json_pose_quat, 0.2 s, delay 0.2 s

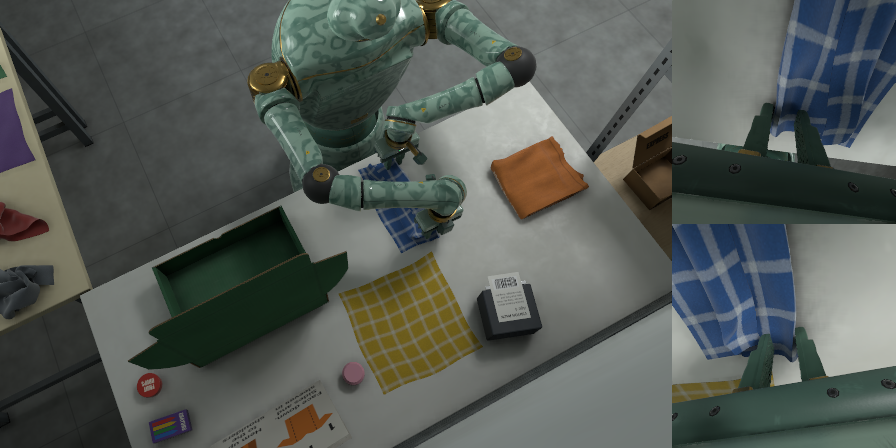R 616 -20 814, 2 -6 -100, 1 100 -6, 25. L 388 -11 813, 0 -6 -100, -1 -100 6, 25. Base. Camera 1005 -433 2210, -35 13 -93, 46 89 -5
{"right": {"position": [0.616, -0.020, 0.814], "rotation": [0.011, 0.003, 0.999, -0.032], "gripper": 0.025}, "left": {"position": [0.388, -0.011, 0.813], "rotation": [0.028, 1.000, -0.003, 0.000], "gripper": 0.025}, "base": [0.000, 0.000, 0.000]}

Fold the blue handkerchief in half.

{"right": {"position": [0.617, -0.027, 0.812], "rotation": [0.008, 0.002, 0.998, -0.060], "gripper": 0.012}, "left": {"position": [0.389, -0.018, 0.812], "rotation": [0.053, 0.999, -0.003, 0.001], "gripper": 0.013}}
